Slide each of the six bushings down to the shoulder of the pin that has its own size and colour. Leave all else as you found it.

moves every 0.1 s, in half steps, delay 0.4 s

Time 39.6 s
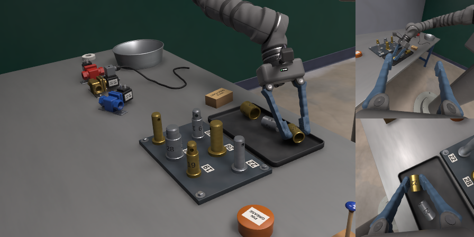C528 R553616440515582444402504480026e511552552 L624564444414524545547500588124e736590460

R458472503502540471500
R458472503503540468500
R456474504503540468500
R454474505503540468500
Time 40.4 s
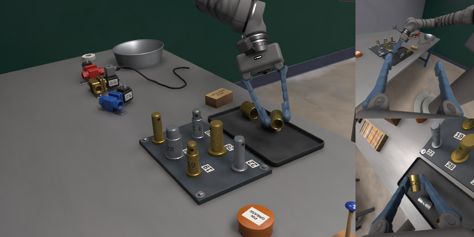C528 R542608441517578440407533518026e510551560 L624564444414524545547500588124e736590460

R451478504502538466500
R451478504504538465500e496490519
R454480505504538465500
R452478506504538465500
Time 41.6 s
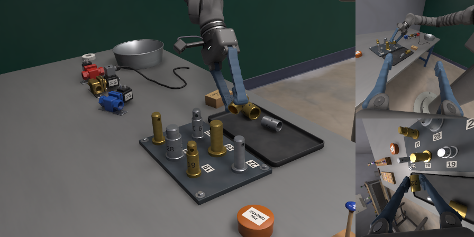C528 R519598444519572433465569564026e509548571 L624564444414524545547500588124e736590460

R452484506505536463500
R450484507505534463500
R450486507505534463500
R450486505505534463500
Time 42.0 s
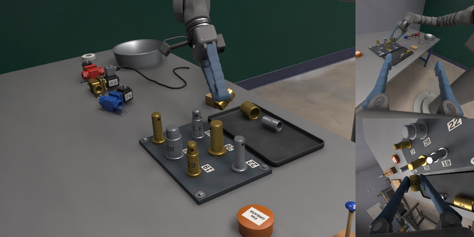C528 R511595445520570431492571570026e509548572 L624564444414524545547500588124e736590460

R450488505505534463500
R450488505505534463500
R450488505505534463500
R450490505506532460500
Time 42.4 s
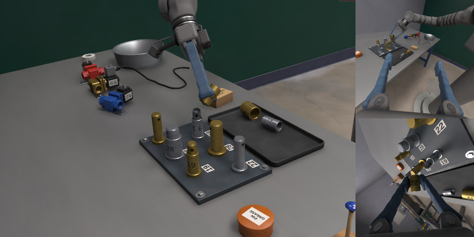C528 R504593446521568429520568571026e509548573 L624564444414524545547500588124e736590460

R450490505506532460500
R450492505506532460500
R448494506507532462500
R449496507506532460500
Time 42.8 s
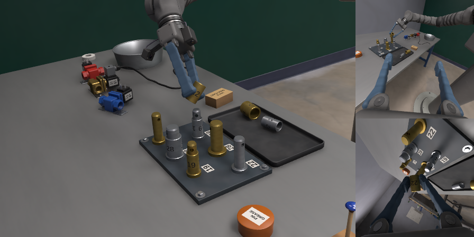C528 R496591447522565427546559567026e509548573 L624564444414524545547500588124e736590460

R448498506506532460500
R450502507506532460500
R450508505506530460500
R452514506508530459500
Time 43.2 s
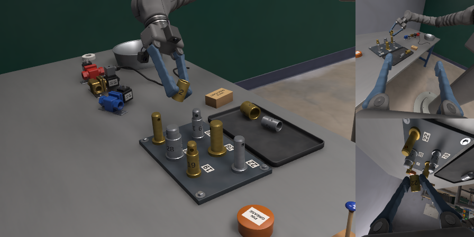C528 R488590447523563426569544558026e509548571 L624564444414524545547500588124e736590460

R458522503507530462500
R467528504507528462500
R478528501506524469500
R486526502505518476500
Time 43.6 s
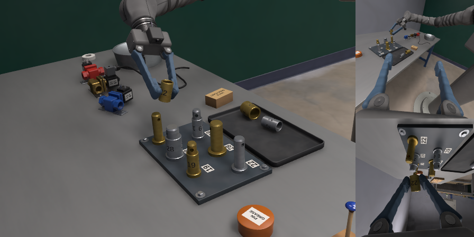C528 R480590448524560424585524546026e509549569 L624564444414524545547500588124e736590460

hold
R498508501501506493500
hold
hold
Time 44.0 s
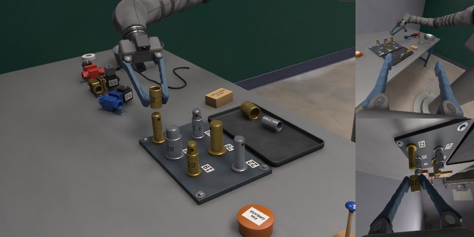C528 R475594449525558422594505534026e509551566 L624564444414524545547500588124e736590460

R500500500
hold
R500504500
R500512500499500503500
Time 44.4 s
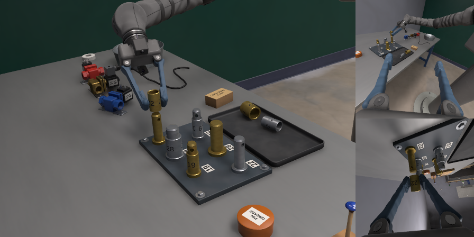C528 R474596449525557422595500530026e510552565 L624564444414524545547500588124e736590460

R498518501
R498524501
R498528501
R500534500
R500544500
R501556502
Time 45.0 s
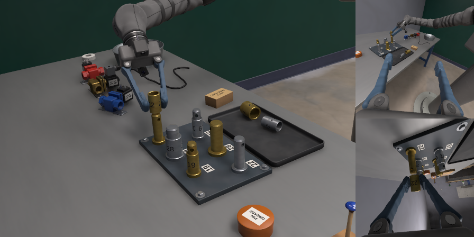C528 R474597449524557422595501530026e510553565 L624564444414524545547500588124e736590460

R501564502
R500566500
R500558500
R500546500
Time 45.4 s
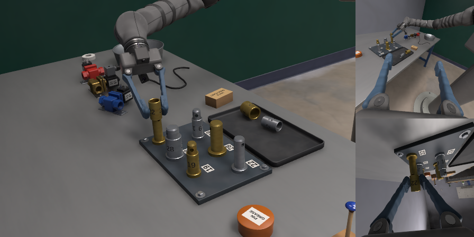C528 R474602449524557422595501530026e511555564 L624564444414524545547500588124e736590460

R501530502
hold
hold
hold
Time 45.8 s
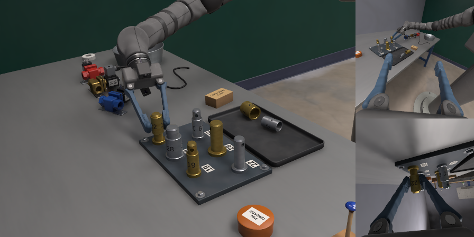C528 R474612449524557422595501530027e513559562 L624564444414524545547500588124e736590460

R500504500500498500521
hold
hold
R500500500500500500500
R499498503
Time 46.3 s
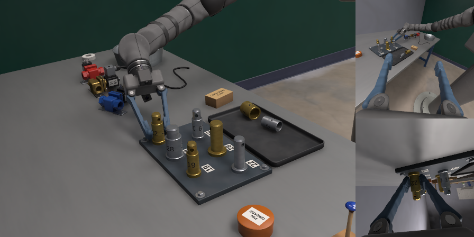C528 R474615449524557421595502530026e514560561 L624564444414524545547500588124e736590460

R496488515
R495476533503500501500
R507462560508498503500
R529452579515498504500
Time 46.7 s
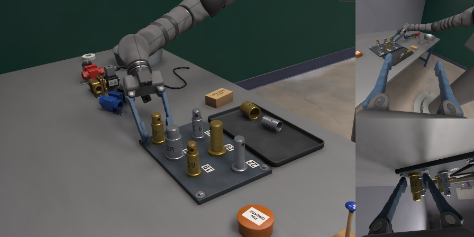C528 R474616449525557422595501531048e514560560 L624564444414524545547500588124e736590460

R562456586519496504500
R591464582522494505500
R615478572524494505500
R628486561525494507500
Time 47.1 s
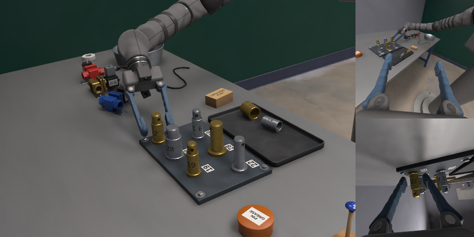C528 R474613453524558422595502531048e512558565 L624564444414524545547500588124e736590460

R636494551525494507500
R638500544525492507500
R639506537525492507500
R637510533525494507500
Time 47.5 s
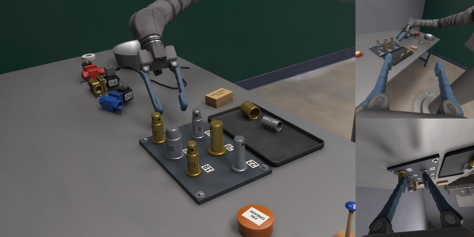C528 R485607466523567430595501532048e510548584 L624564444414524545547500588124e736590460

R635516528523494507500
R627518525521494508500
R604522517518496505500
R577520512515496504500
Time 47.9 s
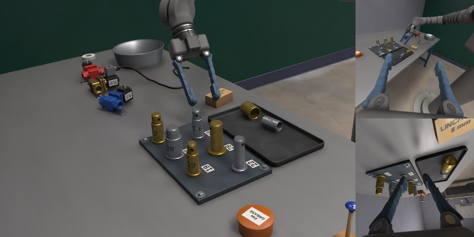C528 R506606473522577440594501535048e510540592 L624564444414524545547499588124e736590460

R544514507
hold
hold
R503502501
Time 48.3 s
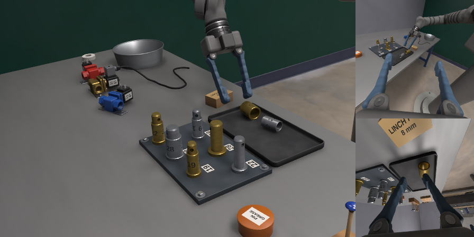C528 R527609477520584450593501538048e510540592 L624564444414524545547499588124e736590460

hold
hold
R503514497
R504528494
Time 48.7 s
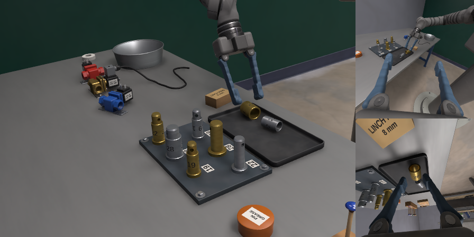C528 R532611478519587454592500539048e510542590 L624563444414524545547500588124e736590460

R507540490
R505544491
R505538491
R503532492
hold
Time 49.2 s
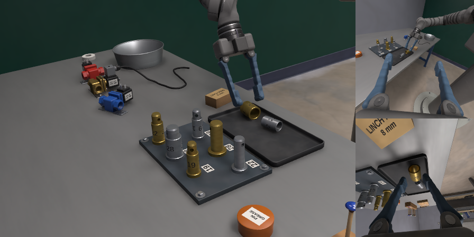C528 R532612478520587454592500539048e510543590 L624564444414524545547500588124e736590460

R499512498
hold
hold
hold
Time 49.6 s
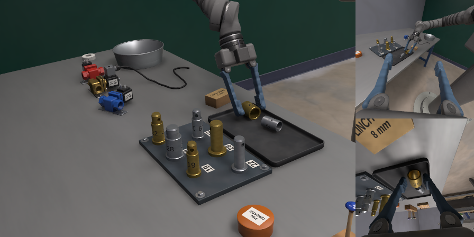C528 R533619476520587454592500539048e510546588 L624564444414524545547500588124e736590460

hold
R500500500500500500460
R500500500500500500460
R500500500500500500460
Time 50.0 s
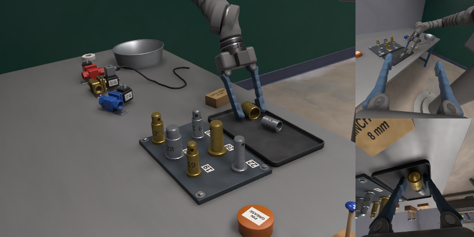C528 R533620476520587454592500539048e511547587 L624564444414524545547500588124e736590460

hold
hold
R500500500500500500461
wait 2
R500490500
R500474500499496503500
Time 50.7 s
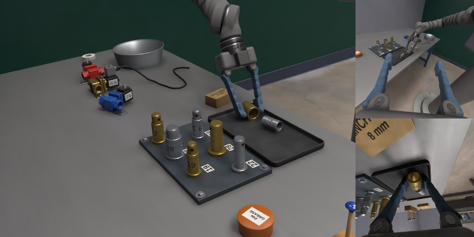C528 R533620476520587454592500539035e511547587 L624564444414524545547500588124e736590460

R498462496496490506500
R497460493491480510500
R495466489488474512500
R494472485487468515500
R493474484485464515500
R489478481482462519500
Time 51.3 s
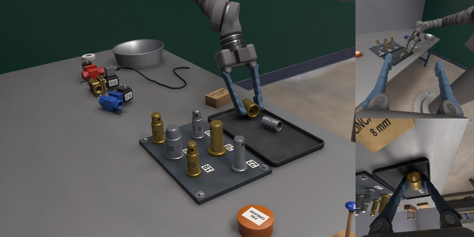C528 R533617476519587454591501540035e510546588 L624564444414524545547500588124e736590460

R488480479481460522500
R486480478480458524500
R486480478480458524500
R488482477480458524500
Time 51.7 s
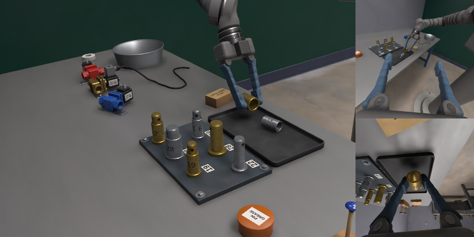C528 R532613474520585451584511554035e510544588 L624564444414524545547500588124e736590460

R487482475480458524500
R487484475480458524500
R486484473480458524500
R486484473479460527500
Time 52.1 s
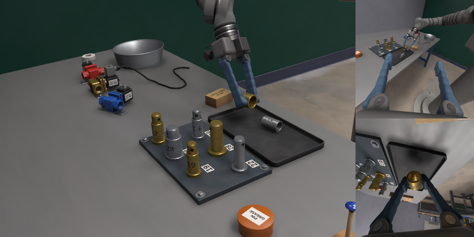C528 R530609471522582448567526569035e509544587 L624564444414524545547500588124e736590460

R484484474479460527500
R485484476479460527500
R485486476479462527500
R486486473479462527500
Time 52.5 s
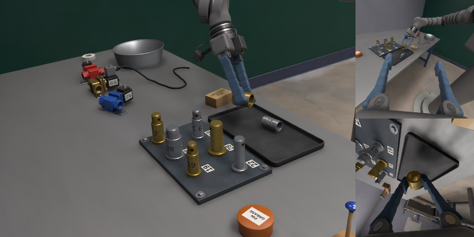C528 R528607467524580444545542579035e509544586 L624564444414524545547500588124e736590460

R486486473478462529500
R486486473478462529500
R484486474478462529500
R484486474478462529500
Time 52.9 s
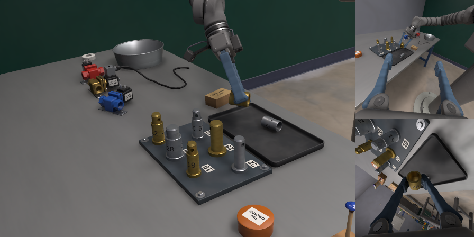C528 R526605463525577441521555581035e509544584 L624564444414524545547500588124e736590460

R484486474478462529500
R486488473476464530500
R486488473476464530500
R486488473476464530500
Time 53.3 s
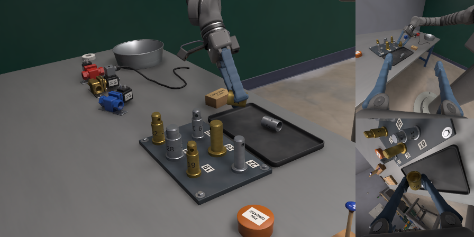C528 R524603459526574437494566575035e509545582 L624564444414524545547500588124e736590460

R484488474477464532500
R483488472477466532500
R483490472477466532500
R485490472477466532500
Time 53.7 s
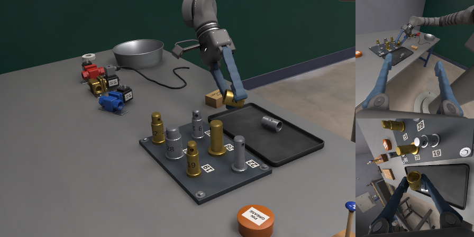C528 R521601454527570434469571563035e509546580 L624564444414524545547500588124e736590460

R484490474478466534500
R486490473476468535500
R486490473476468535500
R485490472476468535500
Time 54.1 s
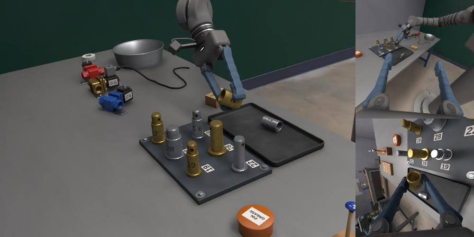C528 R519599450529567431446571546035e509548578 L624564444414524545547500588124e736590460

R483490472476468535500
R483490472476468535500
R484492474476470535500
R484492474476470535500
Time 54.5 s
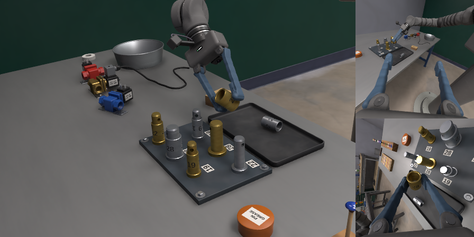C528 R517597446530563428427563525035e509550575 L624564444414524545547500588124e736590460

R486492473474470536500
R483492472474472536500
R483492472474472536500
R483494472475472537500
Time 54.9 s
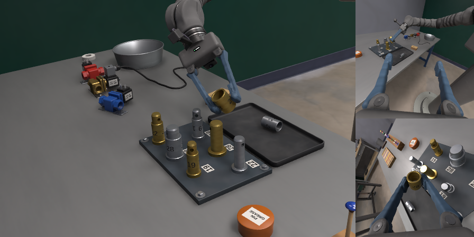C528 R514596442531560426413550504035e510552572 L624564444414524545547500588124e736590460

R485498472475474537500
R486498473477474537500
R488502477479478531500
R488504483483482525500
